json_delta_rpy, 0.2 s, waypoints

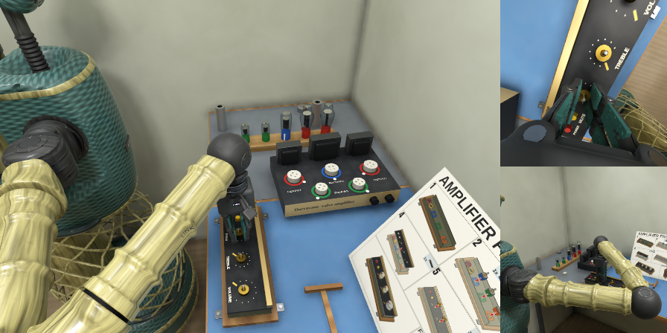R 521 -372 65, 1 0 -100, -100 -9 -1, 18. Base. Camera 526 -875 685, 5 76 -64, 99 -11 -5

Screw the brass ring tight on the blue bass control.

{"arm": {"position": {"x": 0.1, "y": -0.2, "z": -0.1}, "rotation": {"roll": -0.2, "pitch": 0.2, "yaw": -25.2}, "grip": 0.00}}
